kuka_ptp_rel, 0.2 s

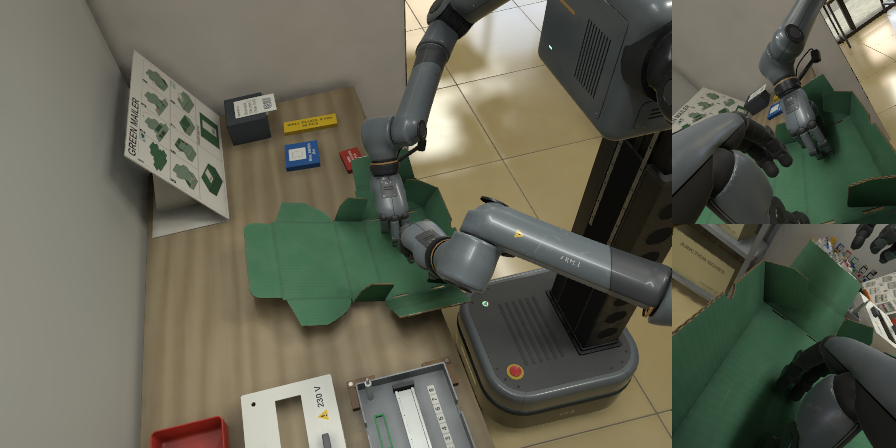R joints 25 44 -59 107 62 -48 -31, 433 -41 819, 0 0 -100, 12 99 0, 48, tips 16 15 123, 26 79 125, 6 79 124, -13 41 67. L joints 4 65 -22 127 91 -52 -42, 433 160 966, 5 -20 -98, -25 95 -21, 47, tips 17 -15 124, 26 -79 124, 6 -79 124, -13 -40 67. Torso joints 752. Base. Camera 608 726 1776, -3 -65 -76, -98 19 -12

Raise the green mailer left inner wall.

R: PTP_REL {A1 -0.20, A2 0.19, A3 0.01, A4 0.40, A5 -0.29, A6 0.05, A7 0.20}
R: GRIP(33.4)
L: PTP_REL {A1 12.81, A2 -5.44, A3 -8.73, A4 -8.18, A5 -4.65, A6 -7.21, A7 1.68}
L: GRIP(47.4)
SET_base({forward 0.0, left 0.0, turn_left -0.06})
